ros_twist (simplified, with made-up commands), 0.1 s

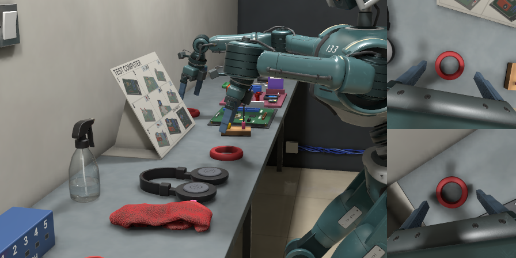R 565 -545 82, 25 -13 -96, -43 -90 1, 110. L 400 -34 101, 29 -4 -95, -15 -99 0, 110. Base. Camera 348 1564 510, 9 -96 -26, -100 -9 -1

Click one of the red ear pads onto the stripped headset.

right_twist: {linear: {x: 0.006, y: -0.014, z: -0.012}, angular: {x: 0.00, y: 0.00, z: 0.00}}
right_gripper: {position: 0.110}
left_twist: {linear: {x: 0.000, y: 0.000, z: 0.000}, angular: {x: 0.00, y: 0.00, z: 0.00}}
left_gripper: {position: 0.110}
cmd_vel: {linear: {x: 0.000, y: 0.000}, angular: {z: 0.00}}
